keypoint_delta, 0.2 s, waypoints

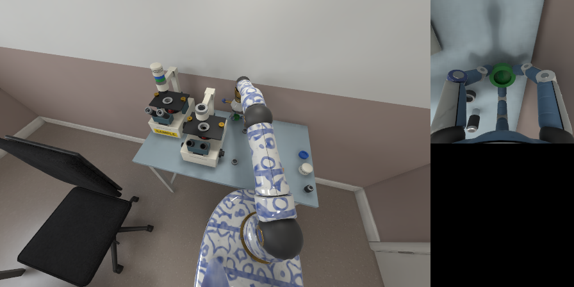R 138 681 680, -1 100 9, 70 -6 71, 40, tips 0 -27 146, 24 15 145, -25 15 146. Base. Camera 717, 0 83 56, 100 0 0

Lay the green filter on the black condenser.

R500456499510500511489502490t500524489i471482483m530482481 B500500500
